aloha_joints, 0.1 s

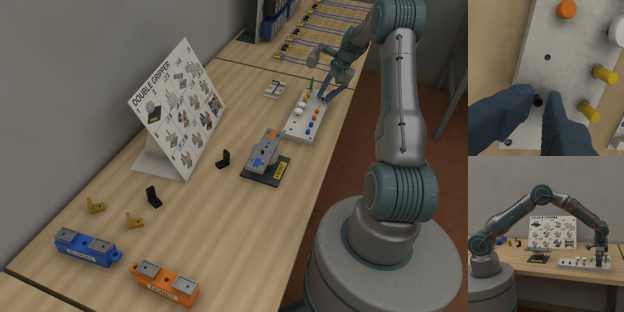R joints 58 48 79 20 49 6, 441 -542 908, 27 6 -96, 94 22 28, 14. Torso joints 174. Base. Camera 10 661 1695, 42 -61 -67, -81 -59 3
[1.019, 0.836, 1.380, 0.357, 0.861, 0.097, 0.16, 0.174, 0.000, 0.000, 0.000]

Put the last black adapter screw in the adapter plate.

[1.019, 0.845, 1.387, 0.361, 0.845, 0.090, 0.16, 0.174, 0.000, 0.000, 0.000]
